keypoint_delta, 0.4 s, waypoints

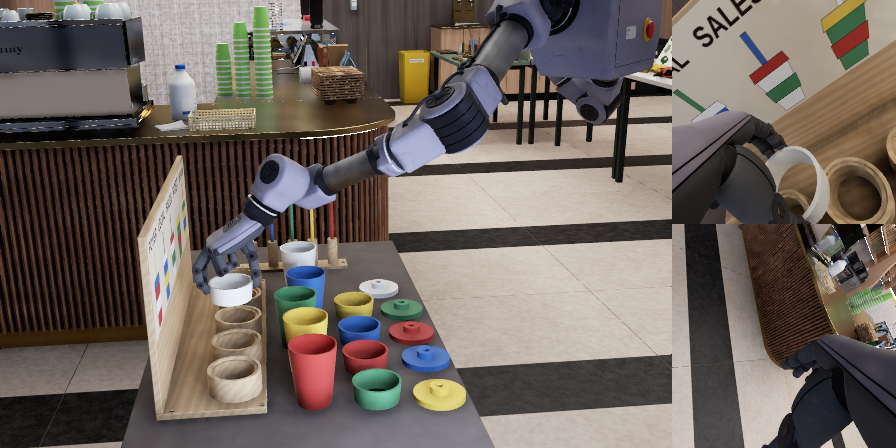R 410 335 2169, 28 95 14, -70 10 71, 96, tips 15 -12 123, 26 105 124, 5 106 125, -16 106 122, -40 102 103. L -208 531 1344, 0 100 1, 98 -1 18, 74, tips 15 -1 125, 24 -90 126, 5 -90 126, -12 -43 55, -28 -40 50. Base. Camera 670, -1 30 95, 100 2 0

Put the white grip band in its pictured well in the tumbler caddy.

R500500500 L499526381482501509517500489t501489501i500506500m500505500r500500500l500500500 B500500500
